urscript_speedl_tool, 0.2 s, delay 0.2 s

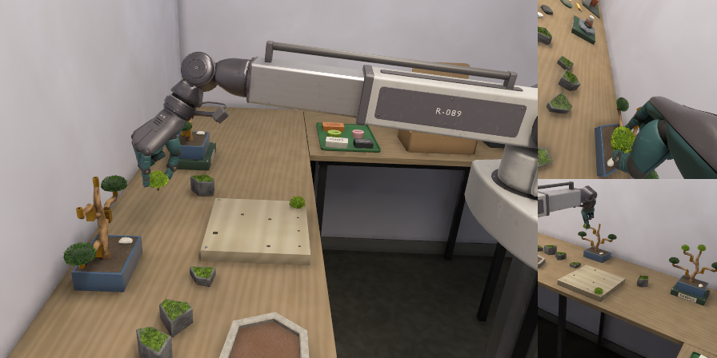R -215 405 863, -10 98 14, -71 3 -70, 15, tips 15 22 122, 15 71 123, 7 32 71, -8 28 65, -17 31 56. Base. Camera 622, 1 42 91, 100 -3 0

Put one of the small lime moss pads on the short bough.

speedl(in_tool([-0.051, 0.220, -0.028, 0.04, -0.02, 0.42]), a=5)
rq_move(254)
set_thumb([0.000, 0.000, 0.000])
set_index([0.000, 0.000, 0.000])
set_middle([0.000, 0.000, 0.000])
set_ring([0.000, 0.000, 0.000])
set_little([0.000, 0.000, 0.000])
set_base([0.000, 0.000, 0.00])
